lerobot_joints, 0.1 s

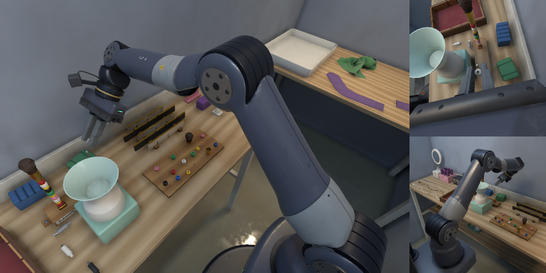R joints 6 57 46 -138 -83 -104, 670 90 195, 1 66 -75, 100 0 1, 15. Torso joints 512. Base. Camera 225 267 659, 33 -59 -73, -82 -56 8
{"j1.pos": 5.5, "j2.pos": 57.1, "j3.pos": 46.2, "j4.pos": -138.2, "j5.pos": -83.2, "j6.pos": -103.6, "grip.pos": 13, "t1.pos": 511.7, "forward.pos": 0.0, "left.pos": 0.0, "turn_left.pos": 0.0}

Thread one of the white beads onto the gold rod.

{"j1.pos": 4.7, "j2.pos": 56.9, "j3.pos": 46.7, "j4.pos": -138.1, "j5.pos": -82.5, "j6.pos": -103.2, "grip.pos": 8, "t1.pos": 511.7, "forward.pos": 0.0, "left.pos": 0.2, "turn_left.pos": 0.0}
